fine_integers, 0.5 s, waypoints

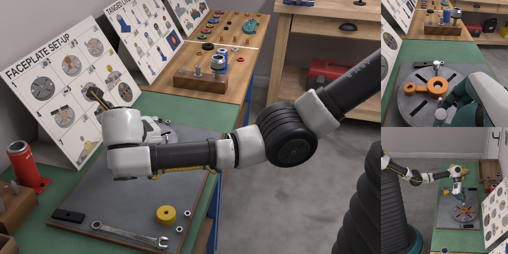R 532 -435 84, 31 -39 -87, -78 -63 0, 6, tips 15 32 124, 16 61 126, 7 45 63, -10 43 56, -22 42 51. Base. Camera 520 268 633, -15 -80 -58, -98 19 0
53219,-43526,8350,25627,-12176,6783,616,1479,3163,12423,1575,6056,12568,675,4501,6259,-1008,4327,5570,-2190,4185,5119,0,0,0

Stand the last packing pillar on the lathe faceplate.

53115,-43559,7801,25644,-12175,6777,0,1655,4977,11849,1840,4373,11975,672,4505,6253,-1021,4357,5549,-2137,4128,5190,-4,-8,0
